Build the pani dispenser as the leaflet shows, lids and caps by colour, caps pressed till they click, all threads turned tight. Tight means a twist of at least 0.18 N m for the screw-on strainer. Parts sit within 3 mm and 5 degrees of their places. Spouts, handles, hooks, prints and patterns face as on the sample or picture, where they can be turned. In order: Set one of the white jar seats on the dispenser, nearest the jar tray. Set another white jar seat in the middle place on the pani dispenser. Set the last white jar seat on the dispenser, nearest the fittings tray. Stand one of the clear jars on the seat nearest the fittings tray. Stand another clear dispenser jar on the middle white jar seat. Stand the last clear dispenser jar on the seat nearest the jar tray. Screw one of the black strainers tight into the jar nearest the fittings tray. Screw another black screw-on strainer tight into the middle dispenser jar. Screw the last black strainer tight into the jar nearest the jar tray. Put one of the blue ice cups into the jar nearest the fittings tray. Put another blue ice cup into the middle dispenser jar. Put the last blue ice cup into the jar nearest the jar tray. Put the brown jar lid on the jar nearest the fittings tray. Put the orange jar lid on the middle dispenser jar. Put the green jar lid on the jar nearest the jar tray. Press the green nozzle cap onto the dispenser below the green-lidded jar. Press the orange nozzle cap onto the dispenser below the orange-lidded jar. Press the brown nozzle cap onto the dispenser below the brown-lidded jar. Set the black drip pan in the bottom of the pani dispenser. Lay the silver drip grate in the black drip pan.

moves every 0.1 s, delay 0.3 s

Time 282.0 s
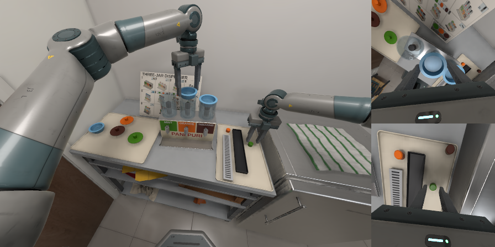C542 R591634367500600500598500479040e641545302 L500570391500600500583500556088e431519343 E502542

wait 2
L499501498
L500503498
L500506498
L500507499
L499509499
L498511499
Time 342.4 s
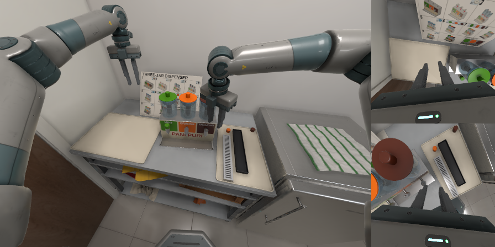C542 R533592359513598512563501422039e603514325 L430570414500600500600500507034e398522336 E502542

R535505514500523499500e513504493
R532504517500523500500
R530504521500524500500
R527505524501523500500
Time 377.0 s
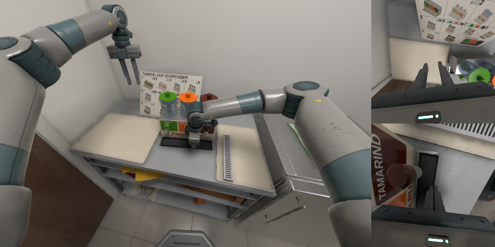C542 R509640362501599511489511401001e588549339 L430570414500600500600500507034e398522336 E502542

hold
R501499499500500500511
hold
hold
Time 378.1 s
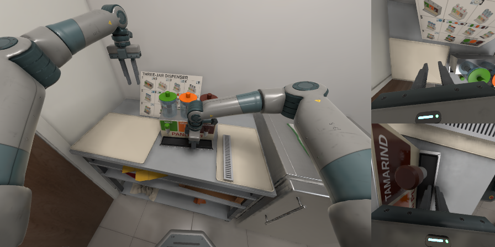C542 R509640363501599511489511401012e588550339 L430570414500600500600500507034e398522336 E502542

R514474470499493500500
R530483478499486500504
R542492490498481500500
R547496500498479500504
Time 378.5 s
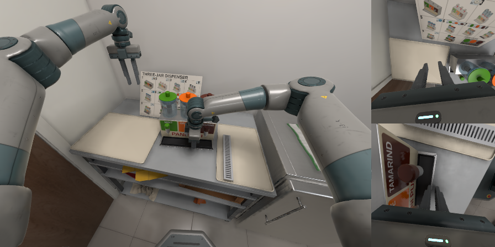C542 R509632359501599511489511401017e589545338 L430570414500600500600500507034e398522336 E502542

R547498505498478500500
R544498507498478499504
R541498506498478499500
R538498506498478499504e529500482
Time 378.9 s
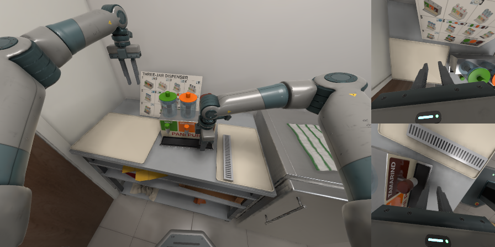C542 R521628354499600510509510401025e603541333 L430570414500600500600500507034e398522336 E502542

R535499505498478499500e526499483
R532499505499478499504e521499485
R529499505499478499500
R526498504499478499504
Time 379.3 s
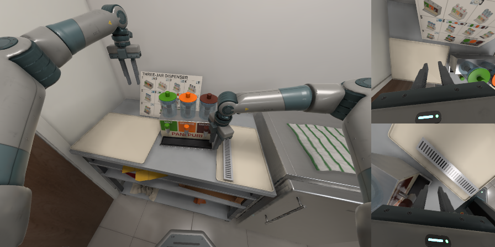C542 R536628356497600507535507407033e616542325 L430570414500600500600500507034e398522336 E502542

R522498504499478498500
R519498503499478498504
R516498503499478498500
R514499502499478499504
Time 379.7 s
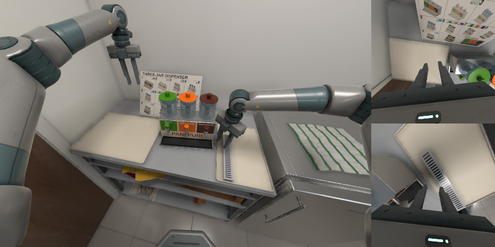C542 R546627358496600504559506420041e624541319 L430570414500600500600500507034e398522336 E502542

R511499502499478499500
R509499502500478498504
R506499502500478498500e499498501
R505499501500478498503e497496502
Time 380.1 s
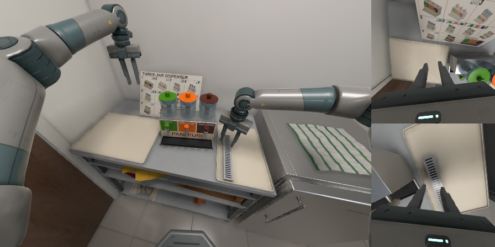C542 R552627360497600502579503438049e627542317 L430570414500600500600500507034e398522336 E502542

R503498501499480498500e498498502
R503499500499482498500
R501499500500488499500
hold
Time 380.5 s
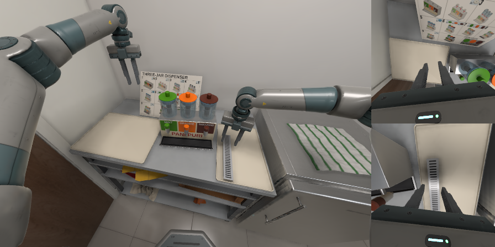C542 R555627361499600501592502462056e627541317 L430570414500600500600500507034e398522336 E502542

R500499499
hold
hold
hold
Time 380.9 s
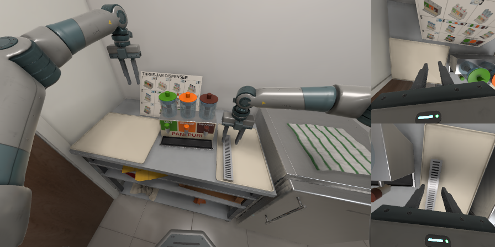C542 R556627361500600500598500478056e627541317 L430570414500600500600500507034e398522336 E502542

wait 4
R499499499
hold
hold
hold
R500506499
R500514500
R500524500499500500500
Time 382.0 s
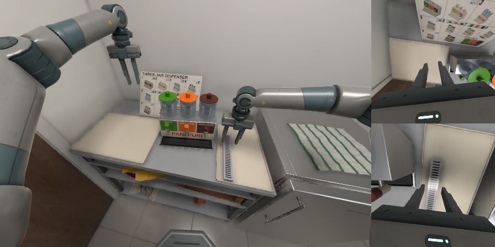C542 R556627361500600501598500478056e627541317 L430570414500600500600500507034e398522336 E502542

R500530500
R499527499
R499520499
hold
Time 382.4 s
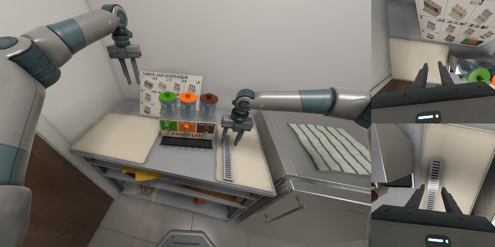C542 R556631361500600500598500478056e626544318 L430570414500600500600500507034e398522337 E502542

hold
R500500499
R500500499501500500460
R500500499501500500460
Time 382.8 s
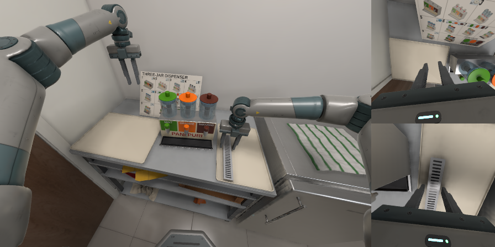C542 R556639361500600499598500478056e625548318 L430570414500600500600500507034e398522336 E502542

R500499499500500500460
R500499499500500500490
R500499499500500500490
R500499499500500500490
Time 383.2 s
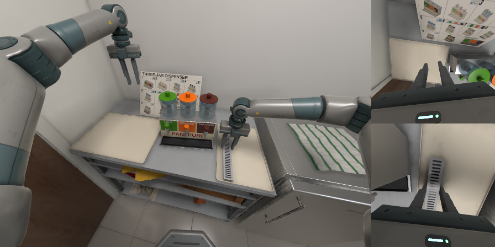C542 R556640361500600500598500478042e626549318 L430570414500600500600500507034e398522336 E502542

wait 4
R500491499e497493502
R498481498500501500500
R492467493501504501500
R485461486501509502500
R476469479501515503500
R469483474501519504500
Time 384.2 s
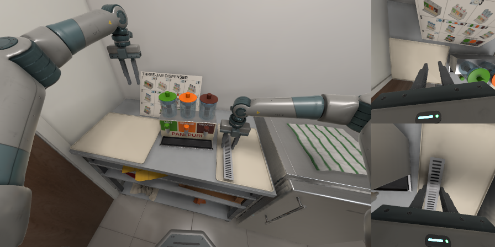C542 R555638361500600500597500478042e625547318 L430570414500600500600500507034e398522336 E502542

R465495473502521505500
R464499475502522505500e487501510
R465500478503523505500e486502511
R467501480503523504500e483502513
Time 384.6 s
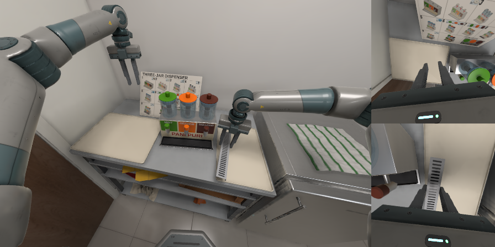C542 R548627355497600502593503463042e625542318 L430570414500600500600500507034e398522337 E502542

R468501483504523504500e481503514
R470501487504523504500
R471501490504523504500
R473500493504523503500
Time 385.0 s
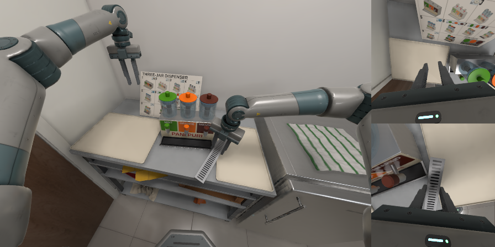C542 R536627347493600507579510439042e621542322 L430570414500600500600500507034e398522336 E502542

R475500497504523503500
R475500499505522503500
R477500502505522503500
R478500505505522502500e469503515
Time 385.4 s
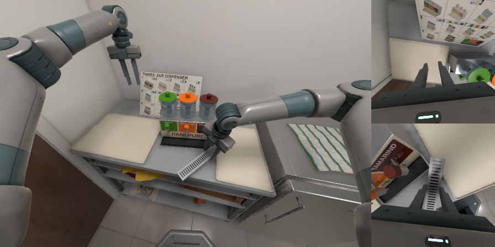C542 R526629344493599515558516420042e613544327 L430570414500600500600500507034e398522336 E502542

R480499508505523501500
R481499511505523501500
R482500513506523501500
R483500515506522501500
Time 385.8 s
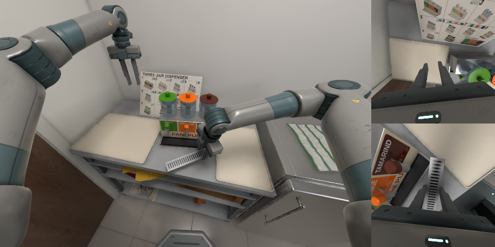C542 R517629345495597522534522409042e604546333 L430570414500600500600500507034e398522336 E502542

R485500515505521500500
R488499514504518500500
R493499509503512500500
hold
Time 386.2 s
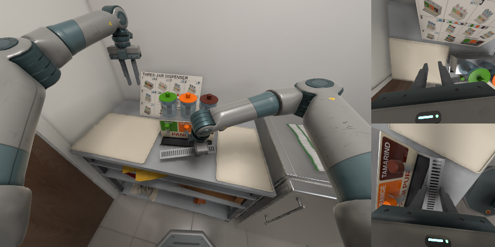C542 R511629349501596529507529404042e592547337 L430570414500600500600500507034e398522336 E502542

hold
hold
hold
hold
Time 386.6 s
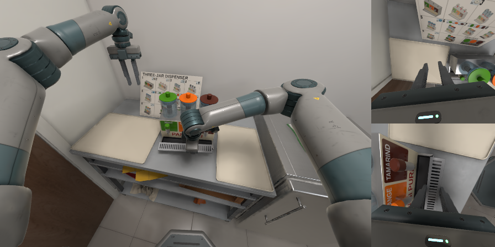C542 R508630353507595532491532406042e585548339 L430571414500600500600500507034e398522336 E502542

hold
R501499505
R502500512
R504500519
R504500523
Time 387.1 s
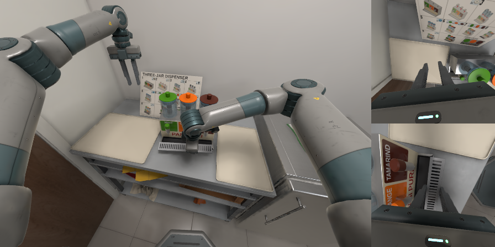C542 R508629353507595532491532406042e585548340 L430570414500600500600500507034e398522336 E502542

R505500525501500500500
R504501526
R503504523e500501500
R503506518
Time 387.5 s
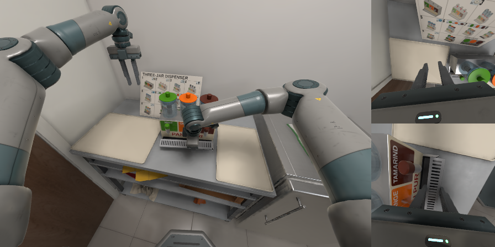C542 R509630360507595531491532406042e587548339 L430570414500600500600500507034e398522336 E502542

R502509511
R501510504
R501510500
R500509499
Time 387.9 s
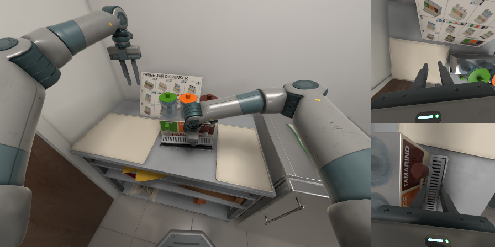C542 R510632368507594532491533406042e587549339 L430571414500600500600500507034e398523336 E502542

hold
R500502499
hold
hold
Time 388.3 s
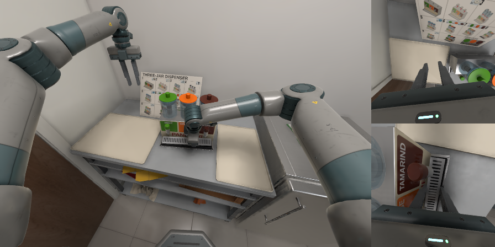C542 R510636369507594532491533406042e587551339 L430571414500600500600500507034e398523336 E502542

R501499499500500500510
R501499499500500500503
hold
hold
hold
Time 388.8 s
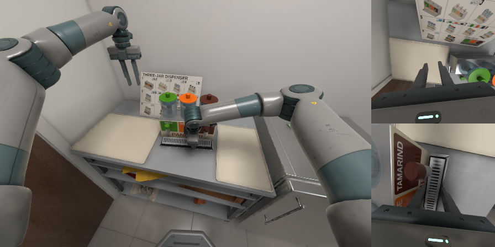C542 R510637369507594532491533406052e587552339 L430571414500600500600500507034e398523336 E502542

hold
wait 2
R500493496
R499486491
R497479477
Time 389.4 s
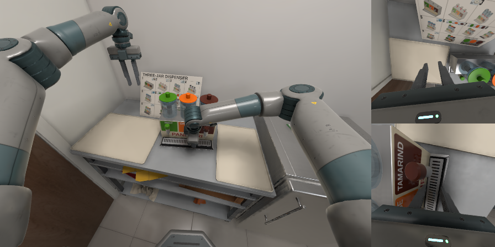C542 R510637369507594532491533406045e587552339 L430571414500600500600500507034e398523336 E502542

R496476463499500500505
R495477449497500500500
R495480442494500501507
R495482439491500502500e496490500
